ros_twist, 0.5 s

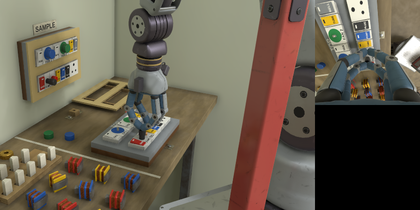R 686 96 858, 1 -1 -100, -84 -54 -1, 0, tips 18 -6 147, 18 7 147, -18 4 143, -18 -7 143. Base. Camera -34 469 1265, 80 -45 -40, -47 -88 5

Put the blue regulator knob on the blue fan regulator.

twist: {linear: {x: 0.052, y: 0.053, z: 0.052}, angular: {x: 0.15, y: -0.05, z: 0.61}}
gripper: {position: 0.028}
thumb: {thumb_x: 0.000, thumb_y: -0.047, thumb_z: 0.004}
index: {index_x: 0.000, index_y: 0.048, index_z: 0.006}
middle: {middle_x: 0.000, middle_y: 0.048, middle_z: 0.005}
ring: {ring_x: 0.000, ring_y: -0.040, ring_z: 0.005}
cmd_vel: {linear: {x: 0.000, y: 0.000}, angular: {z: 0.000}}
